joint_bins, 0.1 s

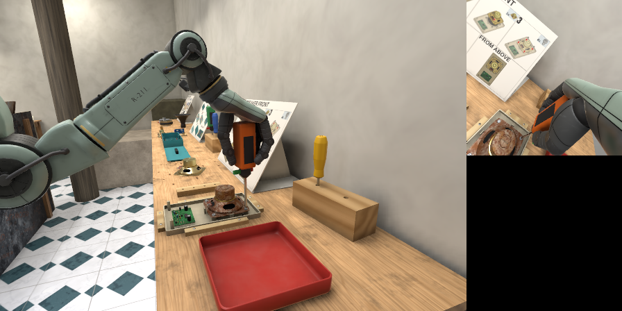R joints -30 12 116 -6 -90 8, 549 266 152, 2 0 -100, 94 34 1, 36, tips 19 27 148, 27 80 150, 5 83 150, -16 75 146. Torso joints 678. Base. Camera 514 -307 310, 1 97 -26, 100 -2 -4

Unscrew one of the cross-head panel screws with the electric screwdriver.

128 128 128 128 128 128 46 128 128 128 128 129 129 128 128 128 128 128 128 128 128 128 128
